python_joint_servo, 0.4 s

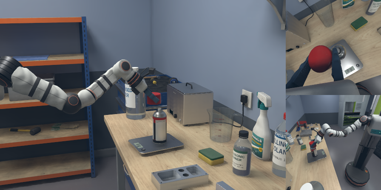R joints 39 39 73 4 -81 -142, 524 -565 219, 41 -57 -71, -81 -59 0, 61. Torso joints 871. Camera -663 -1187 577, 84 49 -24, 50 -87 -2
arm.servo_j([0.687, 0.685, 1.282, 0.070, -1.410, -2.478])
arm.gripper.move(0.061)
torso.move(0.871)

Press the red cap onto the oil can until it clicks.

arm.servo_j([0.600, 0.790, 1.232, 0.186, -1.295, -2.470])
arm.gripper.move(0.058)
